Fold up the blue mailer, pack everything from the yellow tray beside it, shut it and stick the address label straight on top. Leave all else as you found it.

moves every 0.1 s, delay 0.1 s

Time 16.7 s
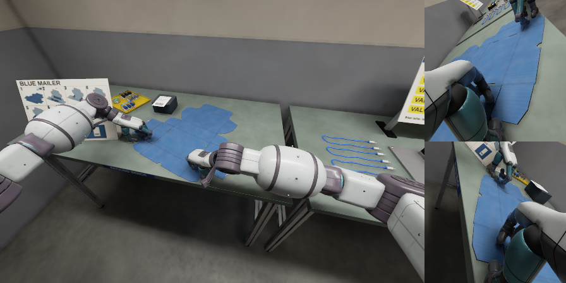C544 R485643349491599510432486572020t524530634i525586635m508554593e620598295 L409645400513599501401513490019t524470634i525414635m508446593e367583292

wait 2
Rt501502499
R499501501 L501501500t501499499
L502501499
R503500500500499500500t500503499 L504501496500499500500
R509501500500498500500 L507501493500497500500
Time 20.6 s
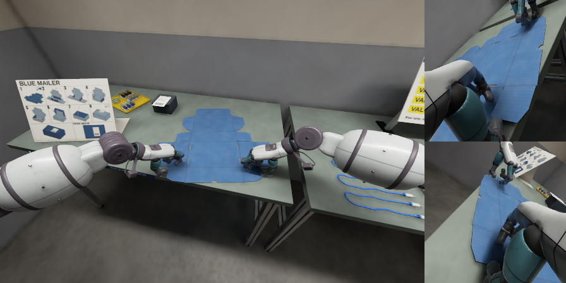C544 R547642352487599503404487525022t524527636i525586635m508554593e656569267 L456642354510599508422513439019t525469633i525414635m508446593e345584259

R489483499t502509496 L511483500
R485483500 L514483500
R482485500t502510496 L516485500
R481488500t502511496e495496511 L517489501
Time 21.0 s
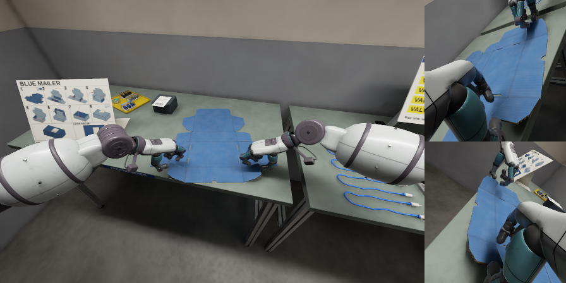C544 R543633353487599503404487525023t524527634i525586635m508554593e656567270 L459633355510599508422513439018t523469632i525414635m508446593e346583263

R482493500t502511497 L516492501
R487499500t502509498 L510497501
L505502502t504498502
Rt500502502 Lt503500503
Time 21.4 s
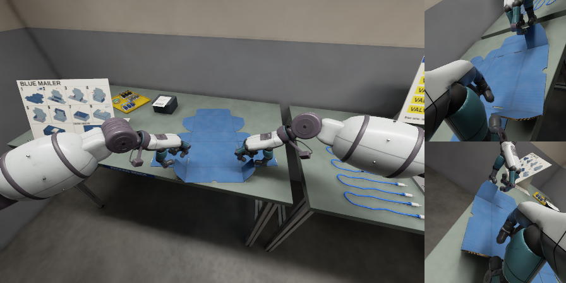C544 R538628352487599503404487525013t526537628i525586635m508554593e655566273 L464629355510599508422513439014t526465631i525414635m508446593e348584266

Rt500499503 Lt502501503
Rt499497505 Lt501502503
Rt499495506 Lt500503503
Rt499494507 Lt500503503
